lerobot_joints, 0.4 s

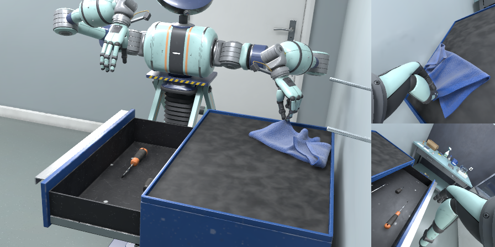R joints 112 33 -76 107 -101 99 -108, 517 -88 341, 0 0 -100, 100 0 0, 96, tips 15 -12 123, 21 106 124, 4 106 125, -13 107 122. L joints 121 86 -103 119 61 -99 79, 451 501 218, 1 2 -100, -61 -80 -2, 0, tips 15 -40 123, 16 -55 123, 7 -45 63, -10 -43 56. Torso joints 322. Camera 1979 574 779, -89 -25 -38, -29 96 6
{"right_j1.pos": 111.8, "right_j2.pos": 33.0, "right_j3.pos": -76.3, "right_j4.pos": 107.5, "right_j5.pos": -101.4, "right_j6.pos": 98.7, "right_j7.pos": -108.0, "right_grip.pos": 100, "right_thumb_x.pos": 14.9, "right_thumb_y.pos": -12.0, "right_thumb_z.pos": 123.1, "right_index_x.pos": 21.1, "right_index_y.pos": 105.6, "right_index_z.pos": 124.2, "right_middle_x.pos": 3.9, "right_middle_y.pos": 106.3, "right_middle_z.pos": 125.3, "right_ring_x.pos": -12.6, "right_ring_y.pos": 106.7, "right_ring_z.pos": 121.6, "left_j1.pos": 120.5, "left_j2.pos": 85.9, "left_j3.pos": -103.2, "left_j4.pos": 119.3, "left_j5.pos": 61.3, "left_j6.pos": -99.0, "left_j7.pos": 79.1, "left_grip.pos": 0, "left_thumb_x.pos": 15.2, "left_thumb_y.pos": -40.0, "left_thumb_z.pos": 122.5, "left_index_x.pos": 16.5, "left_index_y.pos": -54.8, "left_index_z.pos": 123.3, "left_middle_x.pos": 6.6, "left_middle_y.pos": -45.0, "left_middle_z.pos": 62.9, "left_ring_x.pos": -10.0, "left_ring_y.pos": -43.5, "left_ring_z.pos": 55.6, "t1.pos": 322.4}

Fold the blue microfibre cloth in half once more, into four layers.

{"right_j1.pos": 111.8, "right_j2.pos": 32.9, "right_j3.pos": -76.3, "right_j4.pos": 107.4, "right_j5.pos": -101.4, "right_j6.pos": 98.7, "right_j7.pos": -108.0, "right_grip.pos": 100, "right_thumb_x.pos": 14.9, "right_thumb_y.pos": -12.0, "right_thumb_z.pos": 123.1, "right_index_x.pos": 21.1, "right_index_y.pos": 105.6, "right_index_z.pos": 124.3, "right_middle_x.pos": 3.9, "right_middle_y.pos": 106.3, "right_middle_z.pos": 125.3, "right_ring_x.pos": -12.6, "right_ring_y.pos": 106.7, "right_ring_z.pos": 121.6, "left_j1.pos": 117.8, "left_j2.pos": 84.1, "left_j3.pos": -103.7, "left_j4.pos": 124.5, "left_j5.pos": 61.3, "left_j6.pos": -103.2, "left_j7.pos": 90.7, "left_grip.pos": 0, "left_thumb_x.pos": 16.1, "left_thumb_y.pos": -45.9, "left_thumb_z.pos": 120.4, "left_index_x.pos": 17.6, "left_index_y.pos": -49.1, "left_index_z.pos": 121.1, "left_middle_x.pos": 6.6, "left_middle_y.pos": -45.0, "left_middle_z.pos": 62.7, "left_ring_x.pos": -9.9, "left_ring_y.pos": -42.8, "left_ring_z.pos": 55.8, "t1.pos": 322.4}
